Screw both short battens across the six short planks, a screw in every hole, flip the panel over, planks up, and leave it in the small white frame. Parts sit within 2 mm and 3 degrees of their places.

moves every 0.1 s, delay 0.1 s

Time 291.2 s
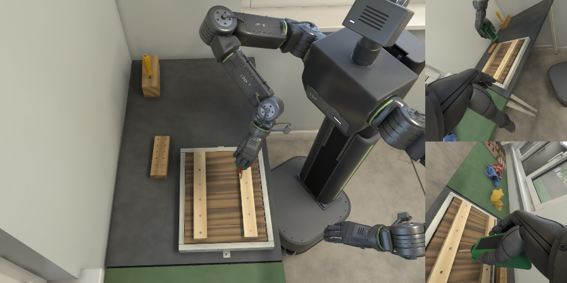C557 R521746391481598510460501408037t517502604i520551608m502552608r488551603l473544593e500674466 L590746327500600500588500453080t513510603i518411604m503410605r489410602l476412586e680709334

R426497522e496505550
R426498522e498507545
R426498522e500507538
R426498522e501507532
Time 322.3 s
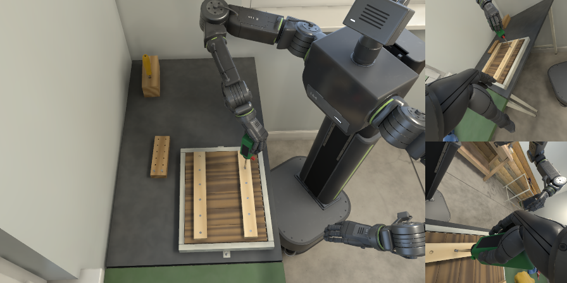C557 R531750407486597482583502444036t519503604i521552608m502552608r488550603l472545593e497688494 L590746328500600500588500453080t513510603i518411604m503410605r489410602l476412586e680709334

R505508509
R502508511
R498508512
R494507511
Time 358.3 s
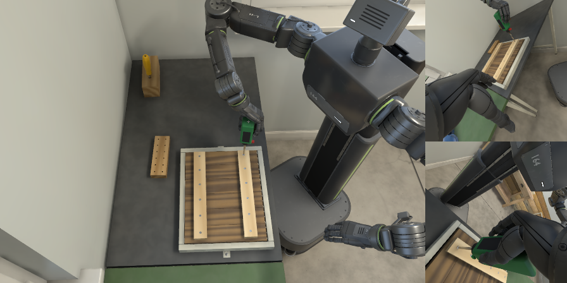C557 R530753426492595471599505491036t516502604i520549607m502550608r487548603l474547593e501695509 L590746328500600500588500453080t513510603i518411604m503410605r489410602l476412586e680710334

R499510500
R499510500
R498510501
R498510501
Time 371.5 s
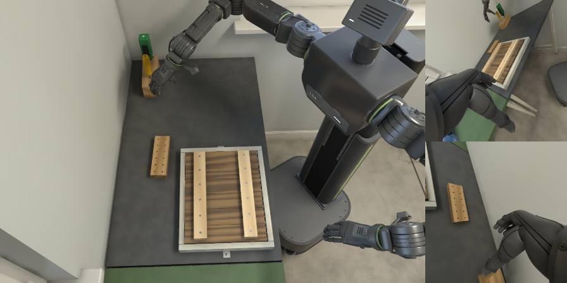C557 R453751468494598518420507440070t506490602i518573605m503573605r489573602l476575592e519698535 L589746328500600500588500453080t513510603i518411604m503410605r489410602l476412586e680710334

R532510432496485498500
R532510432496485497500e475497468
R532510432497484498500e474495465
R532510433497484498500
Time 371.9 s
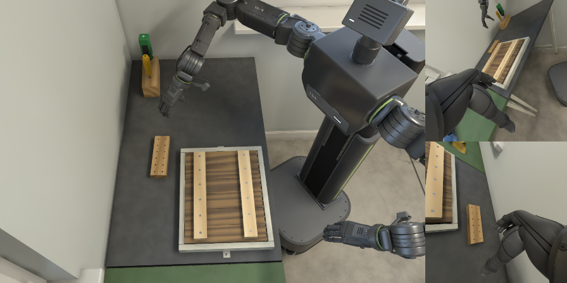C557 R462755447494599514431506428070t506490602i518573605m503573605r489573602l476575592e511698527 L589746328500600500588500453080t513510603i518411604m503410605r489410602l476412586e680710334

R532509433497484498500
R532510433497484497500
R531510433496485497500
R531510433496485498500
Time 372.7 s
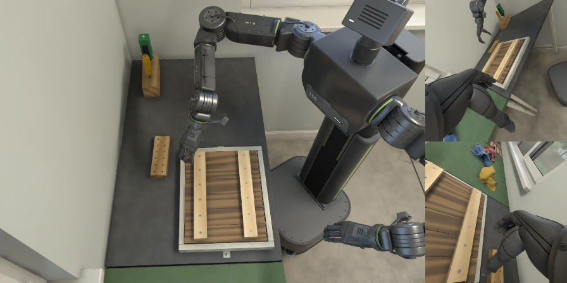C557 R481761404495600507459504409070t506490602i518573605m503573605r489573602l476575592e497698498 L589746328500600500588500453080t513510603i518411604m503410605r489410602l476412586e680710335

R531510433497485497500
R530509435497485497500
R528509438497486498500
R525508446497488498500
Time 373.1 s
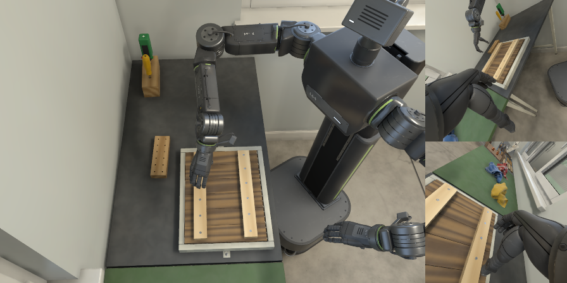C557 R491764383498600504475503403070t506490602i518573605m503573605r489573602l476575592e495701479 L589746327500600500588500453080t513510603i518411604m503410605r489410602l476412586e680710335

R521506454497490499500e506507456
R519505460497491499500 Le499498499
R516505465498491499500
R512503475
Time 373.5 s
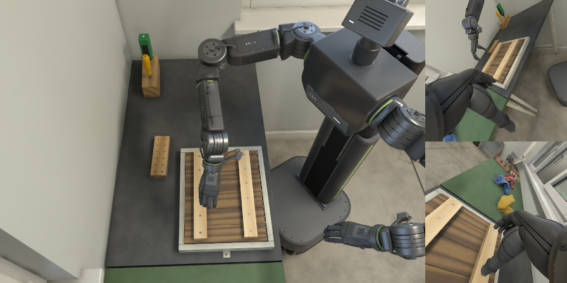C557 R498767367499600501486501401070t506490602i518573605m503573605r489573602l476575592e496703464 L590746327500600500588500453080t513510603i518411604m503410605r489410602l476412586e680710335

hold
hold
hold
R500499501
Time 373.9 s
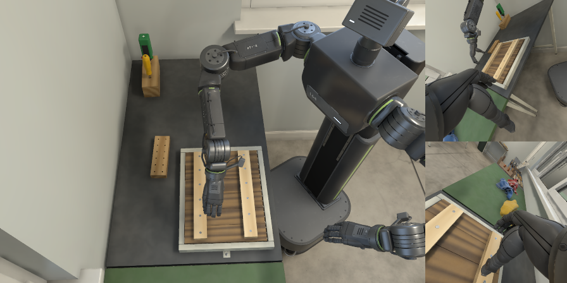C557 R500768362500600501491501400070t506490602i518573605m503573605r489573602l476575592e498704458 L590746327500600500588500453080t513510603i518411604m503410605r489410602l476412586e680710335

hold
hold
B500504493
B499510482
B499518468
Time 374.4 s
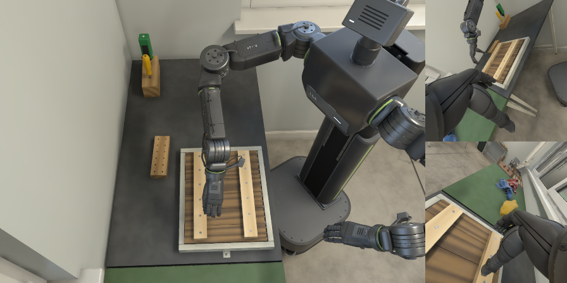C557 R499768363500600500489500401070t506490602i518573605m503573605r489573602l476575592e499705459 L588746327500600500588500452080t513510603i518411604m503410605r489410602l476412586e678710332

B498525456
B498531444
B498536435
B499540428
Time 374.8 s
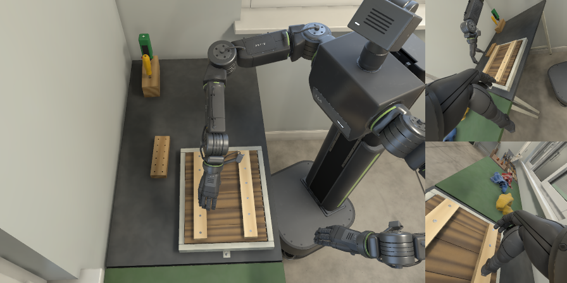C557 R496768369500600501478501402070t506490602i518573605m503573605r489573602l476575592e506705464 L581746324500600500582500443080t513510603i518411604m503410605r489410602l476412586e672710319

B499544423
B499545420
B499545419
B499543422
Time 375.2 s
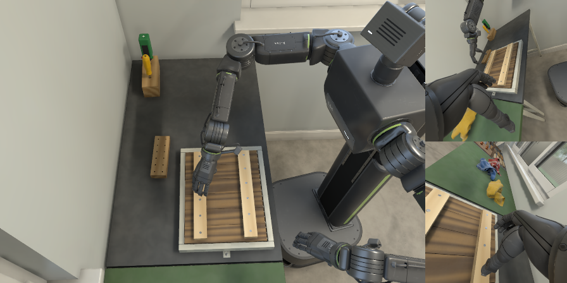C557 R492768381500600501458501409070t506490602i518573605m503573605r489573602l476575592e522705472 L565746319500600500568500426080t513510603i518411604m503410605r489410602l476412586e652710295

B499541426
B499537433
B499532442
B499526453
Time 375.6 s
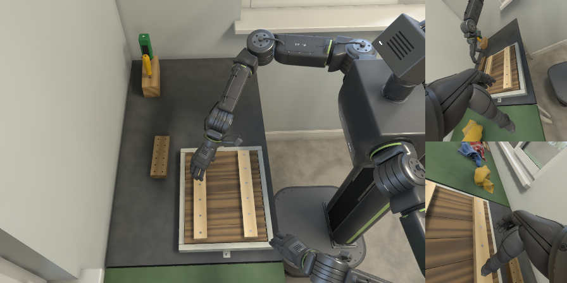C557 R490768394500600501440501420070t506490602i518573605m503573605r489573602l476575592e539705476 L548746317500600500550500414080t513510603i518411604m503410605r489410602l476412586e629710276

B499520465
B499513478
hold
hold
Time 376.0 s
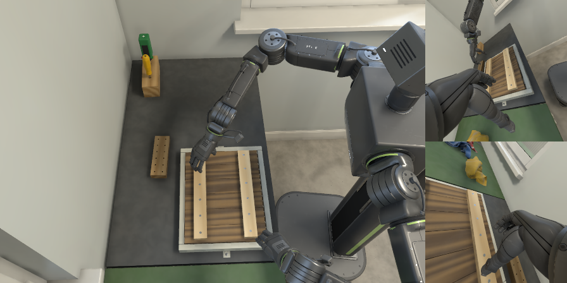C557 R490768400500600501431501427070t506490602i518573605m503573605r489573602l476575592e548705477 L540746318500600500541500409080t513510603i518411604m503410605r489410602l476412586e615710268

hold
hold
hold
hold
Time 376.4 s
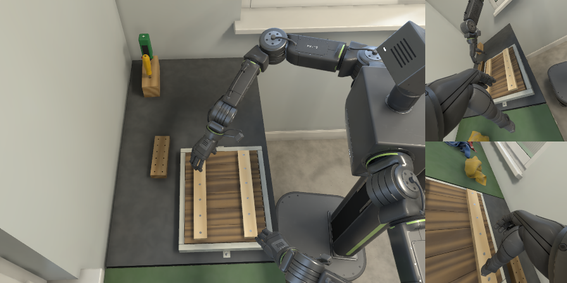C557 R490768401500600500431500427070t506490602i518573605m503573605r489573602l476575592e548705477 L540746318500600500541500409080t513510603i518411604m503410605r489410602l476412586e615710268

L501499500
L500498500499501500500
L499496499498502500500e494494499
L496494496498503500500e492489498
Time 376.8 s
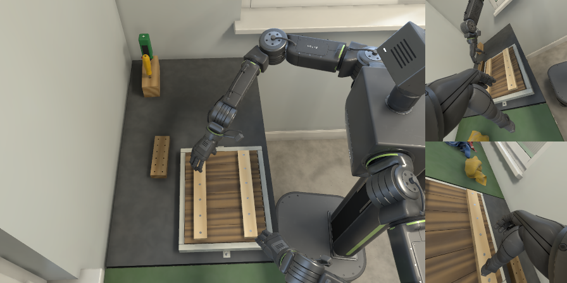C557 R490768400500600501431501427070t506490602i518573605m503573605r489573602l476575592e548705477 L540746318500600500540500408080t513510603i518411604m503410605r489410602l476412586e615709268

L493492494497505501500e490482497
L490490494497506501500e486480497
L486488497497509501500e478478497
L483486501498511502500e473479498
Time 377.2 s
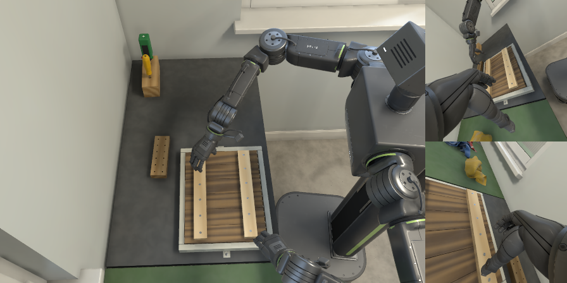C557 R490768400500600501431501427070t506490602i518573605m503573605r489573602l476575592e548705477 L538744316500600498536498407080t513510603i518411604m503410605r489410602l476412586e613705267

Re499500499 L479485506499513502500e467480500
L476485513501515503500e463485502
L474487520505517503500
L472488527509518504500
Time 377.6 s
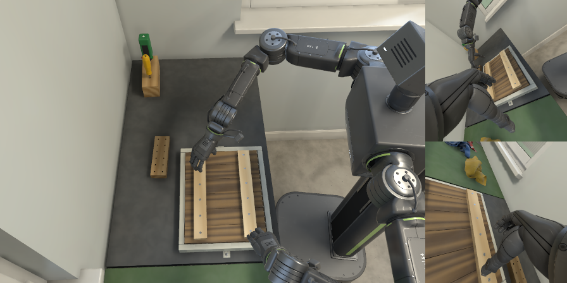C557 R490768400500600501431501427070t506490602i518573605m503573605r489573602l476575592e548704477 L531740317498600496524497403080t513510603i518411604m503410605r489410602l476412586e604699267

L472491532513518504500e457502507
L473493535517517504500
L475496536521515504500
L477497533525512504500
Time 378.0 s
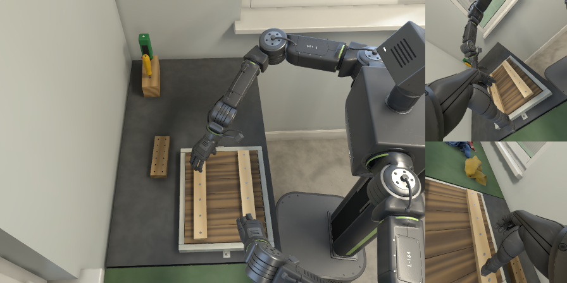C557 R490768400500600501431501427070t506490602i518573605m503573605r489573602l476575592e548705477 L521737327494599512502512401080t513510603i518411604m503410605r489410602l476412586e588699270

L480500528527509504500
L482502520529505504500
L484505511529500504500
L486507501529496504500
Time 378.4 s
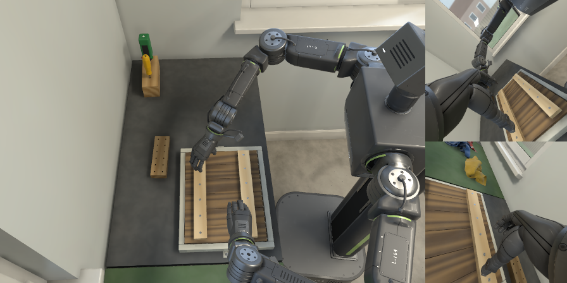C557 R490768401500600501431501427070t506490602i518573605m503573605r489573602l476575592e548705477 L515736336493593537492536407080t513510603i518411604m503410605r489410602l476412586e582700272

L489509492527493504500e503523501
L492511485524491504500e516586511
L495512480521490503500e522610521
L497515474520488502500e527607522
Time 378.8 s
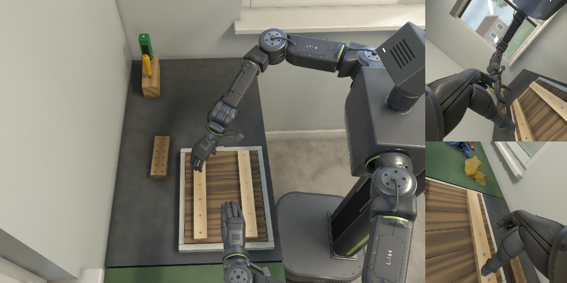C557 R490768400500600501431501427070t506490602i518573605m503573605r489573602l476575592e548705477 L511738337489578561493561421080t513510603i518411604m503410605r489410602l476412586e581706272

L499518461519483501500e536595519
L502520451517481499500
L506517457511484499500
hold
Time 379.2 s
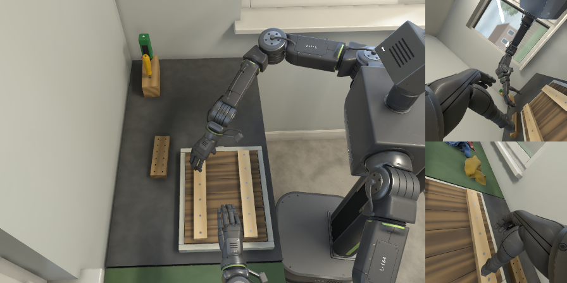C557 R490768401500600500431501427070t506490602i518573605m503573605r489573602l476575592e548704477 L508741333481566573497574432080t513510603i518411604m503410605r489410602l476412586e587730277

hold
hold
L500499501500500500500
hold
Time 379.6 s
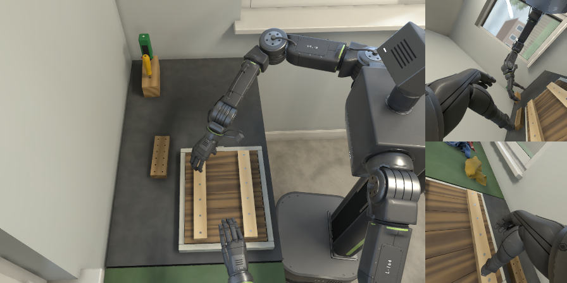C557 R490768401500600500431501427070t506490602i518573605m503573605r489573602l476575592e548704477 L509743328476563574502576435080t513510603i518411604m503410605r489410602l476412586e591734278

hold
R510501492499505500500t507506502i500501500m500501500r500501500l500501500
R518504483498511499500t507512502
R528507471497517498500t505508502i500499500m500499500
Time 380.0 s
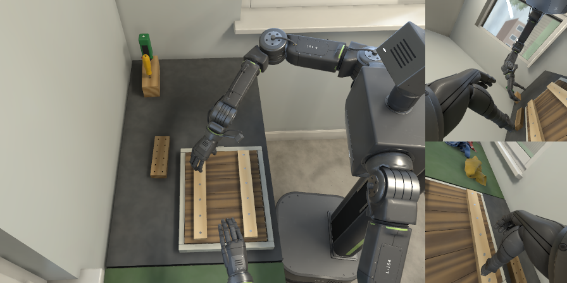C557 R491768400500600500431501428069t507491603i518573605m503573605r489574602l476575592e548704477 L509743327477563574502577436080t513510603i518411604m503410605r489410602l476412586e591734278

R534509464497521498500t502518502i499491500m500496499
R538510459496524498500t501503500i500501500m500501500
R539510457496525498500
R540509457495526499500t500497499
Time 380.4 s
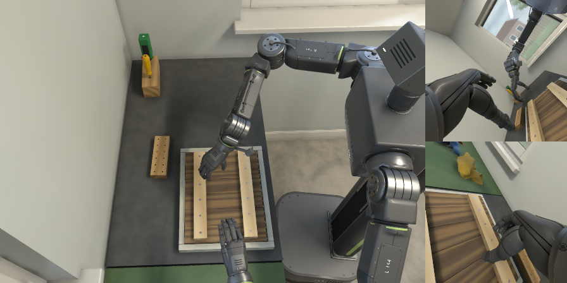C557 R500771390502600498418501443051t513507606i518569605m503572605r489574602l476576592e546707472 L509743327477563574502577436080t513510603i518411604m503410605r489410602l476412586e591734278

R540509457495526499500t500506500i500496500m500498500
R541510456495526499500t501520499i499489500m500494499e497524457
R541512455495525499500t500501500i499500500m500499500e498522450
R543517455495524499500t500493499i500506500m500503500e501522445
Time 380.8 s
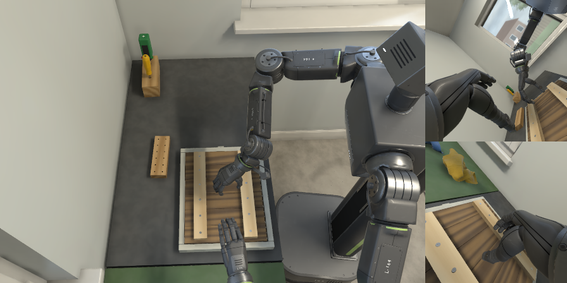C557 R514774375503600491404500471041t513515605i517566605m503570605r489574602l476576592e545717458 L509743328477563574502576436080t513510603i518411604m503410605r489410602l476412586e591734278

R542521456496522500500e507530445
R536522462497517500500e509527453
R528520471498511500500e509521463
R517514483e506511477
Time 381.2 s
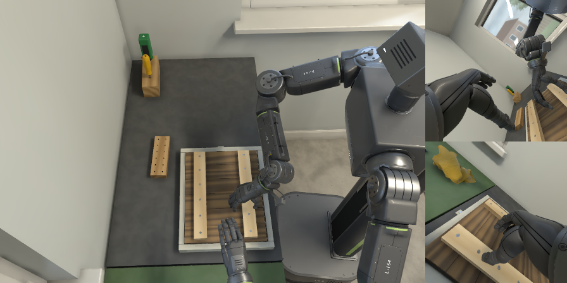C557 R524780362501599487400500492057t513505604i518574605m503574605r489574602l476576592e546723445 L509743327477563574502577436080t513510603i518411604m503410605r489410602l476412586e591734278

hold
hold
hold
hold
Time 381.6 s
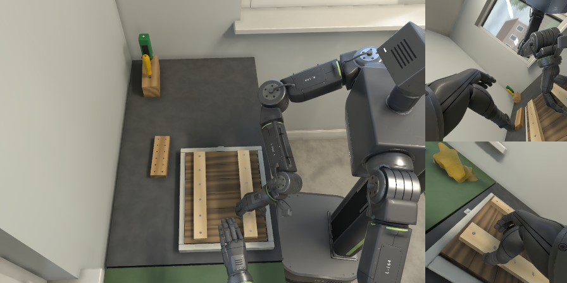C557 R528783358500599487400500497057t513504604i518574605m503574605r489574602l476576592e547726440 L509743328477563574502577436080t513510603i518411604m503410605r489410602l476412586e591734278

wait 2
R501500502
hold
R502500503
hold
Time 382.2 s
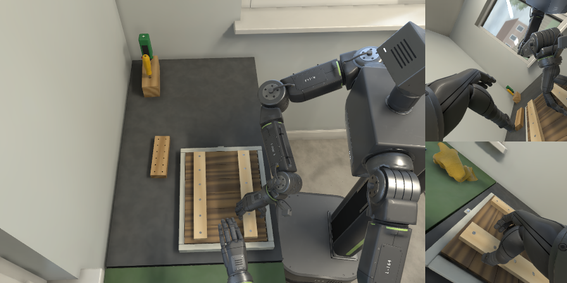C557 R528784358500599486400500496057t513504604i518574605m503574605r489574602l476576592e547726440 L509743327477563574502577436080t513510603i518411604m503410605r489410602l476412586e591734278

hold
hold
hold
R500510500e504511499
R500521499e509522499
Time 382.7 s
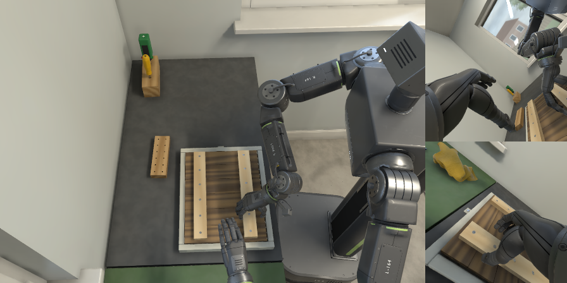C557 R529784358500599486400500496057t513504604i518574605m503574605r489574602l476576592e547726440 L509743327477563574502577436080t513510603i518411604m503410605r489410602l476412586e591734278

R500526499e512527499
R500523500e512524499
R501515501
hold
